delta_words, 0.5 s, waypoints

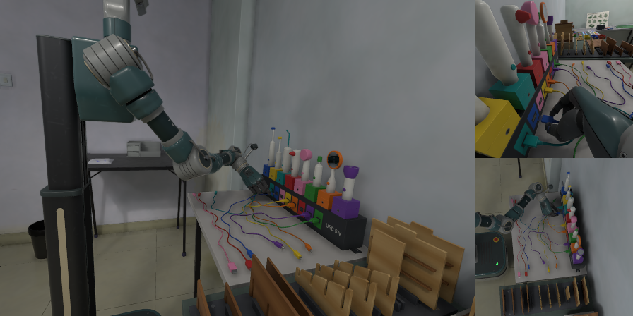R 149 301 935, 64 75 16, 24 0 -97, 6, tips 15 30 125, 16 58 126, 6 45 65, -10 42 58, -22 41 53. Base. Camera 355, 1 17 99, 100 -6 0

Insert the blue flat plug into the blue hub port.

R right 10 down 1 away 3 cw 1 close 6t502511497i502489497m500500499r500500499l500500499 B500500500
